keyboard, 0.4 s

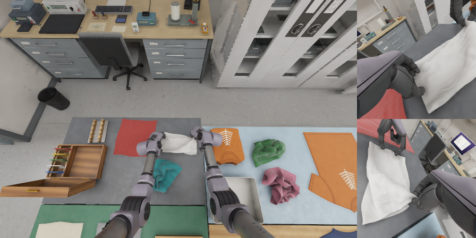R 112 923 276, 1 100 1, -70 0 71, 0, tips 16 42 122, 21 57 125, 5 53 124, -12 43 56, -28 40 51. L -116 956 260, 15 99 -3, -27 1 -96, 39, tips 15 -20 124, 23 -74 126, 5 -73 125, -11 -40 66, -27 -37 59. Base. Camera 1772, 0 91 41, 100 0 0

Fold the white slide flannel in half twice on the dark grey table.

L> f1 x9 thumb 0 -4 -1 index -1 6 -1 middle 0 6 -1
